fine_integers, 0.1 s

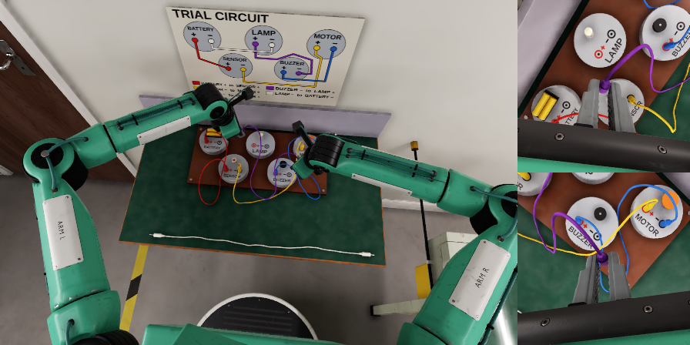R 611 -92 178, 32 20 -93, 76 -64 13, 11. L 702 103 180, 20 -29 -94, -91 -40 -7, 11. Camera 167 -13 1047, 42 5 -91, 10 -100 -1
61086,-9216,17811,-27432,-13162,-5920,1085,70175,10313,18041,24732,-16323,4948,1079

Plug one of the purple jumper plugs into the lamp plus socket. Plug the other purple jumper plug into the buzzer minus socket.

62900,-7194,16218,-26971,-11860,-7298,0,73055,7372,16324,24256,-15325,6219,48
